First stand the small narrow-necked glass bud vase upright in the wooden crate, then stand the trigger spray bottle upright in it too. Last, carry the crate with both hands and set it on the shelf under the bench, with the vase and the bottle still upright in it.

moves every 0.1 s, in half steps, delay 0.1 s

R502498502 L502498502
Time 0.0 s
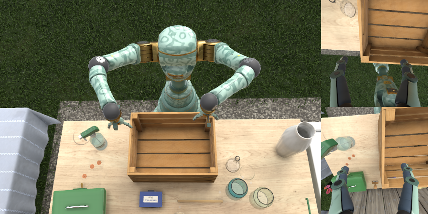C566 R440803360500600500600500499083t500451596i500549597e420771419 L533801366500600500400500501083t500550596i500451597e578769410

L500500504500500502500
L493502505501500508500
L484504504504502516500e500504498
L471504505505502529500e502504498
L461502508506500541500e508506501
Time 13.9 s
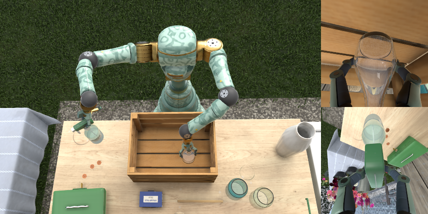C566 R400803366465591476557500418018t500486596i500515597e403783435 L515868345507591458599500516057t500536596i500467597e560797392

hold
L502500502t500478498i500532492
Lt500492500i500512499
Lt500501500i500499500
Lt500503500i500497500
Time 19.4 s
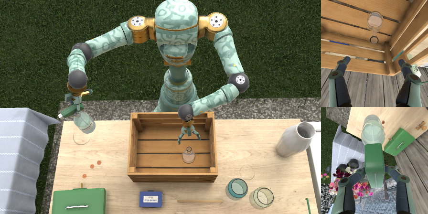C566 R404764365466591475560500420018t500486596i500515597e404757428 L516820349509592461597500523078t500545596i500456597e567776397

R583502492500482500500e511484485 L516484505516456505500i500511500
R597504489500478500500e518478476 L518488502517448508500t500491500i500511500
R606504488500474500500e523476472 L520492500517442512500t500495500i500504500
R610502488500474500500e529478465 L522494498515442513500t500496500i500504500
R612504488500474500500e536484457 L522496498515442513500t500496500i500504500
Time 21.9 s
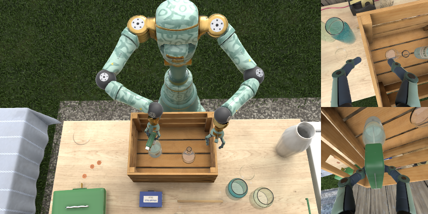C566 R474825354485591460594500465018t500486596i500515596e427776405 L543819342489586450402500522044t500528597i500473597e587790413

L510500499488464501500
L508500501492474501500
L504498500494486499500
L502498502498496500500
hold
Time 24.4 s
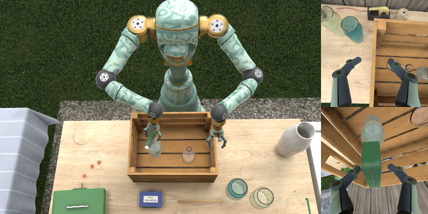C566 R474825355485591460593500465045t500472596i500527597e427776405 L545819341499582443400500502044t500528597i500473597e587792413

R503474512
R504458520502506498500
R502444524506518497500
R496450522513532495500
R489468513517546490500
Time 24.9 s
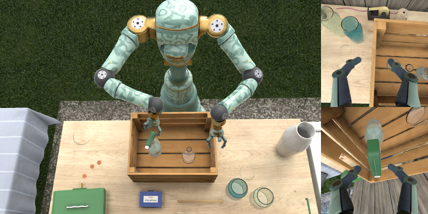C566 R474815359482593467588500452044t500472596i500527597e427771405 L545819341499582443400500502044t500528597i500473597e587792413

R483482506519556486500
R480490502520558484500e504494496
R480496502516558481500 Le500494496
R478496500514558479500
R478496502512558479500
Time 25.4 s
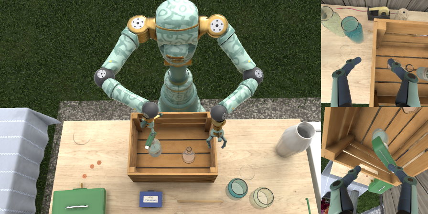C566 R469813360488599493551500414044t500472596i500527597e426771405 L545819341499582443400500502044t500528597i500473597e587791413

R478498502510558479500
R476498502506558476500
R476498502504558474500
R478500502502556474500
R478500502498556476500
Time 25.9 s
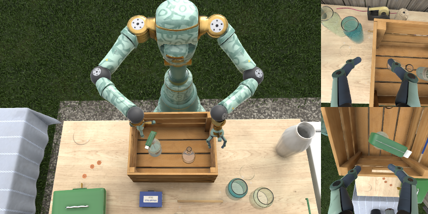C566 R463812359509600500498500400044t500472596i500527597e420774410 L545819341499582443400500502044t500528597i500473597e587791413

R480500504494558475500
R480500504492558477500
R478502504490558477500 L500498504
R480504504488558477500
R480504504486558479500e468502541
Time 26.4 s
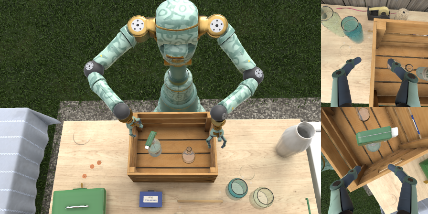C566 R457813359527595482446500416044t500472596i500527597e411777420 L544819341499582443400500502044t500528597i500473597e587791413

R480504504484558482500
R482508504481558484500
R482508504479558484500
R482510504479558486500
R484512504479558490500
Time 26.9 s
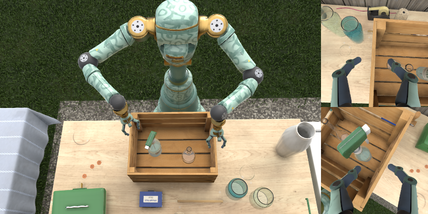C566 R451815359523584451410500457044t500472596i500527597e404778431 L544819341499582443400500502044t500528597i500473597e587791413

R484512502476556494500
R486512503478552496500
R490512503482542496500
R492510503486530499500
R496504502492518499500
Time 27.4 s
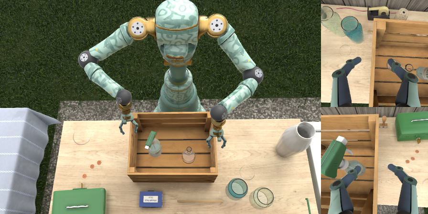C566 R447819359501573432400500498044t500472596i500527597e403782434 L544819341499582443400500502044t500528597i500473597e587791413

R498500502496508500500
hold
hold
hold
Le492512499
Le482534504
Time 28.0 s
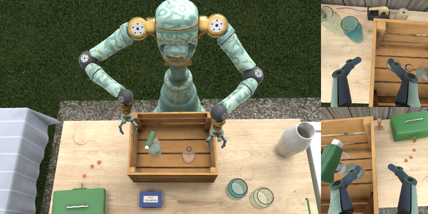C566 R447819359499572431400500501044t500472596i500527597e403782434 L544819341499582443400500502044t500528597i500473597e587792413

L500498502e471548507
Le465550509
Le459550510
Le455548510
Le451544507
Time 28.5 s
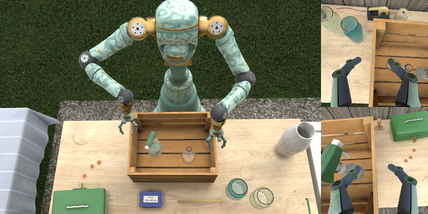C566 R447819359499572431400500501044t500472596i500527597e403782435 L544819341499582443400500502044t500528597i500473597e577805416

Le447542507
Le461526504
hold
hold
R504502502t500501500i500499500 L504502502t500499500i500501500
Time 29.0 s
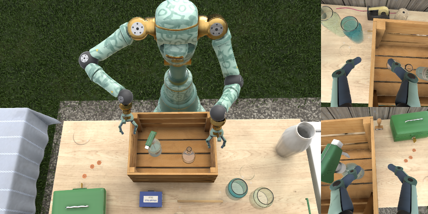C566 R447819359499572431400500501044t500472596i500527597e403782434 L544819341499582443400500502044t500528597i500473597e570811417

R504516502t500505500i500495500 L504516502t500495500i500505500
R502532502 L502532502
R502542502t500505500i500495500 L502544502t500495500i500505500
R502548502t500505500i500495500e509516495 L502550502t500495500i500505500
R504546502t500501500i500498499 L502544502t500495499i500507499
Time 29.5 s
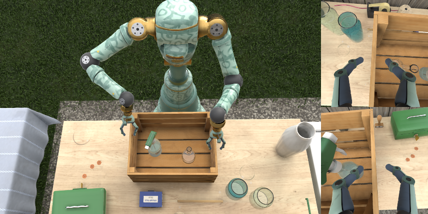C566 R447828359499572431400500501032t500478596i500522597e405786434 L544828341499582443400500502032t500521597i500478597e570814420

R502534502t500511497i500483495 L502536502t500482494i500525490
R502518504t500502500i500498500 L502520502t500493498i500510497
Rt500512497i500483495 Lt500503501i500495501
R502498502t500497502i500505502
Rt500502501i500498501 Lt500499502i500499503
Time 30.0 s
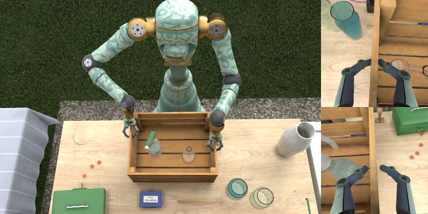C566 R447834359499572431400500501010t500488595i500509594e406788434 L545834341499582443400500502020t500516596i500486595e569815422

Rt500501502i500500503 Lt500497501i500502502
Ri500497501 Lt500495500
Rt500505500i500496500 Lt500495500i500505500
Rt500505500i500495500 Lt500495500i500506500
Rt500505500i500495500 Lt500495500i500506500
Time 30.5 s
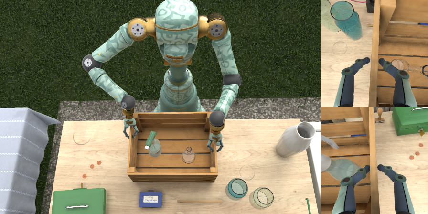C566 R447833359499572431400500501008t500490596i500509597e406788434 L545834341499582443400500502010t500510596i500489597e569815422

Rt500505500i500495500 Lt500495500i500506500
Rt500505500i500495500 Lt500495500i500506500
Rt500504498i500494497 Lt500495500i500505500
Rt500515491i500477485 Lt500490495i500515492
Rt500520487i500472478 Lt500478484i500531473
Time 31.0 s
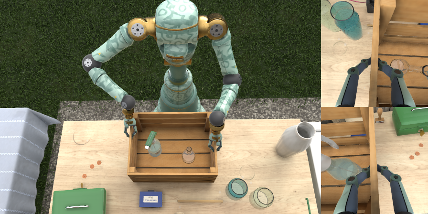C566 R447833359499572431400500501000t500496596i500502596e406788434 L545834341499582443400500502000t500503596i500497597e569815422

Rt500512494i500483490 Lt500475480i500534466
Rt500503499i500495498 Lt500483488i500526479
Rt500503498i500496498 Lt500491495i500516490
R502494502t500503498 L502492504t500499499i500506497
R502488502 L502488504t500499499i500506497
R502486502 L502486502t500498498i500506497
R502484502t500509495i500488493 L502482502t500487492i500520486
